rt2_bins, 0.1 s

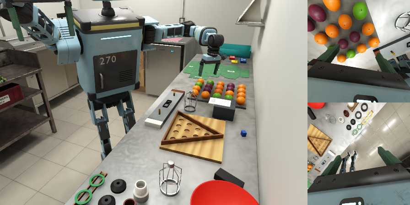R 529 -372 517, 9 0 -100, 0 -100 0, 110. L 304 524 160, -9 -5 -99, -16 -99 7, 110. Base. Camera 1134 -448 608, -73 49 -47, 56 83 0

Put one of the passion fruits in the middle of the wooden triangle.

0 128 128 128 128 128 128 0 129 130 127 129 127 129 0 128 128 128
